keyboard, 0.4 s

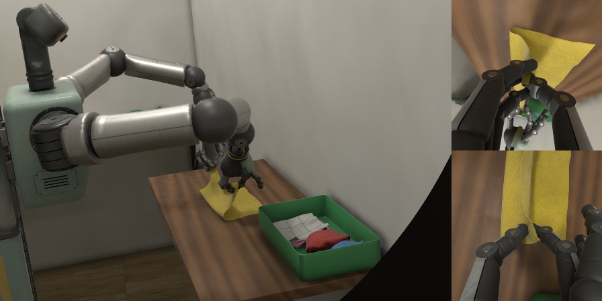R -33 598 1691, -14 83 54, 90 -12 42, 0, tips 0 -6 146, 23 78 145, 0 8 148, -23 78 145. L -103 593 1911, 3 85 -52, 94 15 30, 0, tips 0 4 146, 23 4 145, 0 -12 148, -23 2 145. Base. Camera 686, -3 27 96, 100 9 0

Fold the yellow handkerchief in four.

R> d18 f18 w4 k1 L> d18 f18 w5 k1 j3
